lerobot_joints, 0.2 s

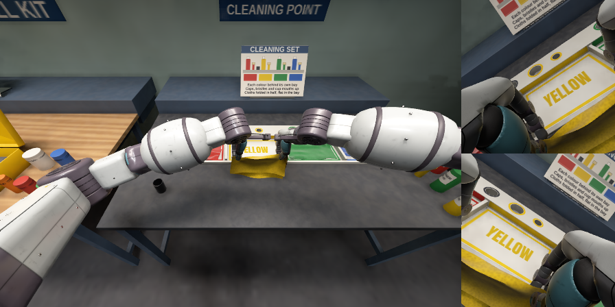R joints 105 59 -95 119 47 -67 71, 683 -217 125, -5 0 -100, 100 -1 -5, 0, tips 22 53 150, 30 71 154, 6 69 152. L joints 83 27 -70 112 33 -94 71, 683 -31 125, -6 0 -100, -100 0 6, 0, tips 23 -51 151, 31 -69 154, 6 -68 153. Torso joints 471. Base. Head 0 46. Camera 201 0 633, 70 0 -72, 0 -100 0
{"right_j1.pos": 104.7, "right_j2.pos": 58.7, "right_j3.pos": -95.0, "right_j4.pos": 118.9, "right_j5.pos": 47.0, "right_j6.pos": -66.9, "right_j7.pos": 70.8, "right_grip.pos": 0, "right_thumb_x.pos": 22.5, "right_thumb_y.pos": 53.0, "right_thumb_z.pos": 150.3, "right_index_x.pos": 30.2, "right_index_y.pos": 70.5, "right_index_z.pos": 153.8, "right_middle_x.pos": 6.5, "right_middle_y.pos": 69.0, "right_middle_z.pos": 152.3, "left_j1.pos": 83.3, "left_j2.pos": 27.5, "left_j3.pos": -69.8, "left_j4.pos": 111.8, "left_j5.pos": 33.5, "left_j6.pos": -94.2, "left_j7.pos": 71.0, "left_grip.pos": 0, "left_thumb_x.pos": 22.5, "left_thumb_y.pos": -50.6, "left_thumb_z.pos": 151.3, "left_index_x.pos": 30.7, "left_index_y.pos": -69.4, "left_index_z.pos": 154.2, "left_middle_x.pos": 6.4, "left_middle_y.pos": -67.5, "left_middle_z.pos": 152.8, "t1.pos": 471.3, "forward.pos": 0.0, "left.pos": 0.0, "turn_left.pos": 0.0, "pan.pos": 0.0, "tilt.pos": 45.8}

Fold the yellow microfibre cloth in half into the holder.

{"right_j1.pos": 104.7, "right_j2.pos": 56.7, "right_j3.pos": -95.2, "right_j4.pos": 114.4, "right_j5.pos": 49.4, "right_j6.pos": -65.6, "right_j7.pos": 68.3, "right_grip.pos": 0, "right_thumb_x.pos": 23.6, "right_thumb_y.pos": 63.8, "right_thumb_z.pos": 145.9, "right_index_x.pos": 29.8, "right_index_y.pos": 59.9, "right_index_z.pos": 149.3, "right_middle_x.pos": 6.2, "right_middle_y.pos": 67.0, "right_middle_z.pos": 151.2, "left_j1.pos": 83.6, "left_j2.pos": 26.6, "left_j3.pos": -69.5, "left_j4.pos": 107.4, "left_j5.pos": 34.9, "left_j6.pos": -91.8, "left_j7.pos": 69.0, "left_grip.pos": 0, "left_thumb_x.pos": 23.7, "left_thumb_y.pos": -65.2, "left_thumb_z.pos": 145.7, "left_index_x.pos": 29.7, "left_index_y.pos": -56.8, "left_index_z.pos": 149.4, "left_middle_x.pos": 6.6, "left_middle_y.pos": -64.2, "left_middle_z.pos": 151.2, "t1.pos": 471.6, "forward.pos": 0.0, "left.pos": 0.1, "turn_left.pos": 0.0, "pan.pos": 0.1, "tilt.pos": 45.8}
